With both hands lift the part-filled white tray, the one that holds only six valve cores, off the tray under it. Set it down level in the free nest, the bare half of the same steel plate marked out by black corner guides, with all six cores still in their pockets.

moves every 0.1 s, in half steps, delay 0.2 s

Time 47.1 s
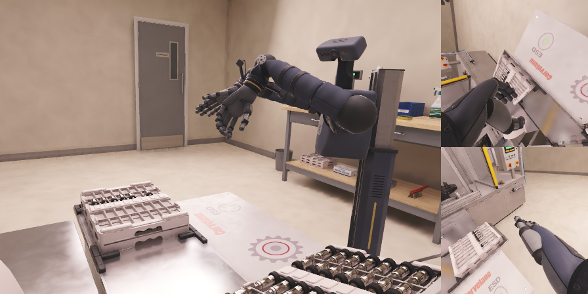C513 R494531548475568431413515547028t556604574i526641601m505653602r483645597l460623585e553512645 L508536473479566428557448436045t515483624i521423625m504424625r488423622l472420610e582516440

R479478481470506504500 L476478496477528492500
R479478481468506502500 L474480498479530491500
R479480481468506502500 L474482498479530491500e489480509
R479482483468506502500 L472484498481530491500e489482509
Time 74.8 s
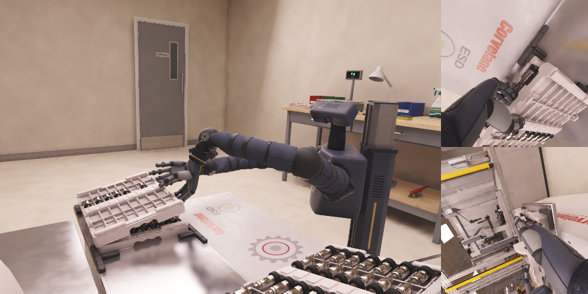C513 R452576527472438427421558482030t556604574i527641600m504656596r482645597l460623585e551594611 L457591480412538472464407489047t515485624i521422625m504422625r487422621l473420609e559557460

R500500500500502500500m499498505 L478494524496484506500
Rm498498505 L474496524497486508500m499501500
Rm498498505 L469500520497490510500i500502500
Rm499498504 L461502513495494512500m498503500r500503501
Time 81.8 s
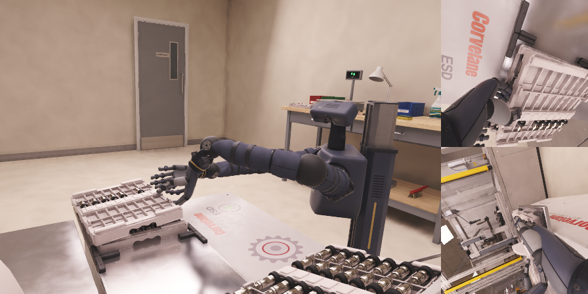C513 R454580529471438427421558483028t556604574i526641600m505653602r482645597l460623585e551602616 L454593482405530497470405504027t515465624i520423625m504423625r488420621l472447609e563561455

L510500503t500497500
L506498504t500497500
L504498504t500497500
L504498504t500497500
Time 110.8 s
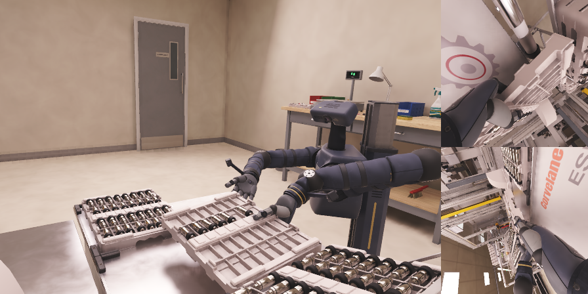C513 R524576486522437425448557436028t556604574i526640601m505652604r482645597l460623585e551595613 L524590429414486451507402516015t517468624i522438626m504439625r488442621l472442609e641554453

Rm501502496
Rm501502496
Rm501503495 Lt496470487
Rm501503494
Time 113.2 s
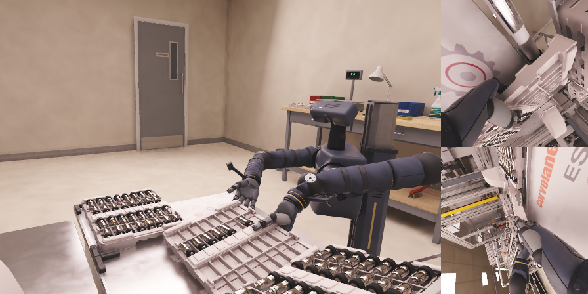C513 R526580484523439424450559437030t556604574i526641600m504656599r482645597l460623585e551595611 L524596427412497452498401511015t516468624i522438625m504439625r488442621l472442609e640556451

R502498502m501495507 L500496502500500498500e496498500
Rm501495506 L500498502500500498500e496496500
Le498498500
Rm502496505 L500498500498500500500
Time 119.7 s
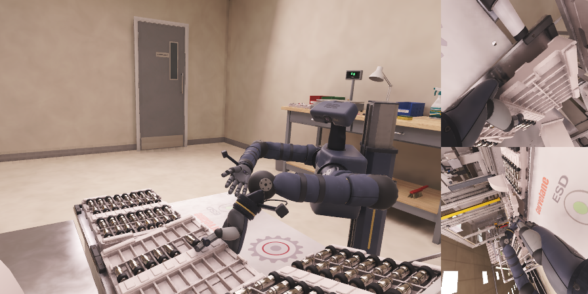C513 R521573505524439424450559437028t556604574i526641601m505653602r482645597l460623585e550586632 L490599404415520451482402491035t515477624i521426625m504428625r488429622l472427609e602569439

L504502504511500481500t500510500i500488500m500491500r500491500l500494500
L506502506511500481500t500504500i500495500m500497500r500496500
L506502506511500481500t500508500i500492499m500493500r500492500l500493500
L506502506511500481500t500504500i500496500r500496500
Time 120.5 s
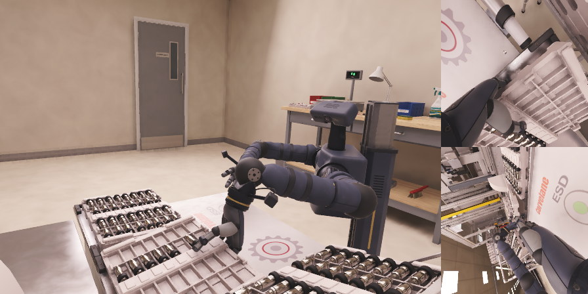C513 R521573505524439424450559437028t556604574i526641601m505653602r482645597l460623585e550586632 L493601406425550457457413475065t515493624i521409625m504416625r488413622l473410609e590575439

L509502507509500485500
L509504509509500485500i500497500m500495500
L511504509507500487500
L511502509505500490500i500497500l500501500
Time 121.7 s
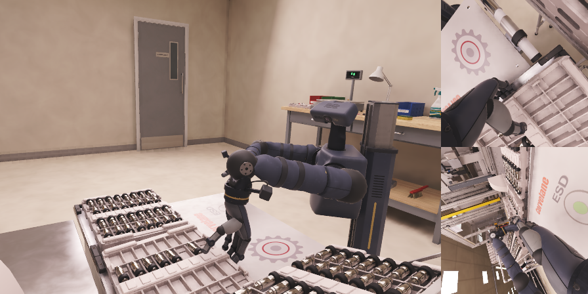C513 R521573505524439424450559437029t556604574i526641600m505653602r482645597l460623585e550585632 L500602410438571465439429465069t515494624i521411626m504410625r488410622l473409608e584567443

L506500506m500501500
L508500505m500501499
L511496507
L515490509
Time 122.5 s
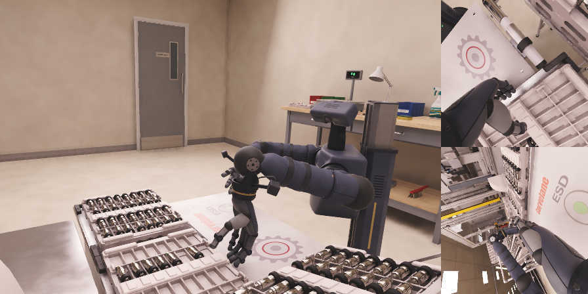C513 R521573505524439424450559437029t556604574i526641600m505653602r482645597l460623585e550585632 L505600413438570465439429465070t515494624i521408625m504412625r488411622l473409608e589571440

L531414520496500506500e531456510
L529416518496498506500e525458512
L523426516496500506500e523456514
L517440513496500504500e521452519
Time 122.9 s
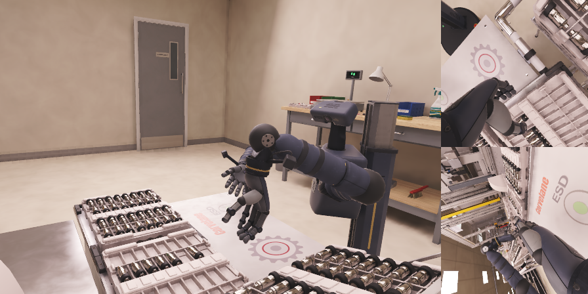C513 R521573505524439424450559437029t556604574i526641600m505653602r482645597l460623585e550585632 L511584417435566463442425467068t515494624i521411625m504412625r488411622l473409608e596565441

L511460507498500502500e515462515
L504480504
L502492500
hold
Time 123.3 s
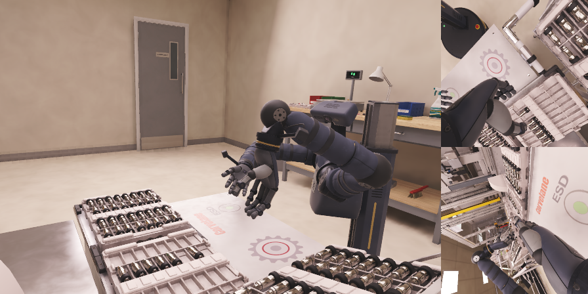C513 R521573505524439424450559437029t556604574i526641600m505653602r482645597l460623585e550585632 L515571420433563461445422469068t515494624i521411625m504412625r488411622l473409608e600556444

hold
hold
hold
Ri500500499
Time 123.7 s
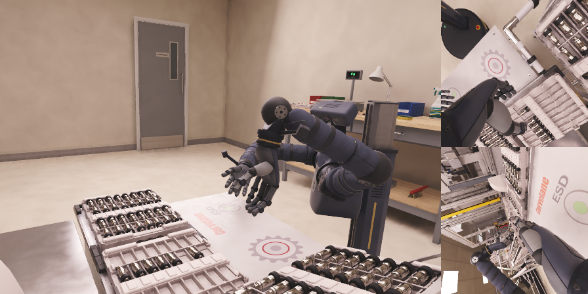C513 R521573505524439424450559437029t556604574i526641600m505653602r482645597l460623585e550585632 L515570420433563462445423469068t515494624i521411625m504412625r488411622l473409608e600555444

L500502500
Ri500500499
Ri501504495 L500502500
hold
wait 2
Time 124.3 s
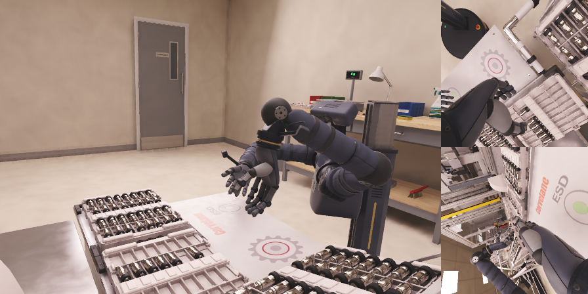C513 R521573505524439424450559437027t556604574i526639603m505653602r482645597l460623585e550585632 L515570420433563462445423469068t515494624i521411625m504412625r488411622l473409608e600555444

Ri500503496
hold
hold
hold
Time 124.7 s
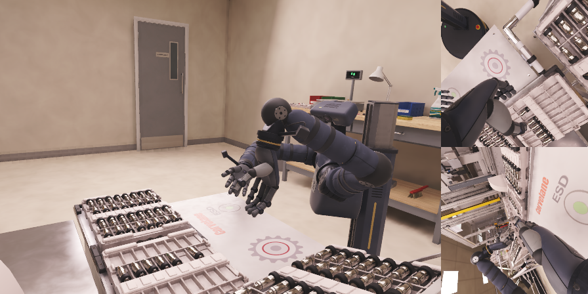C513 R521573505524439424450559437028t556604574i527640601m505653602r482645597l460623585e550585632 L515570420433563462445423469068t515494624i521411625m504412625r488411622l473409608e600555444

hold
hold
hold
hold
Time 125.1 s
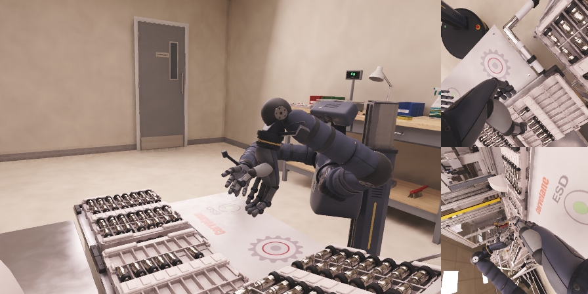C513 R521573505524439424450559437028t556604574i526640601m505653602r482645597l460623585e550585632 L515570420433563462445423469068t515494624i521411625m504412625r488411622l473409608e600555444

done
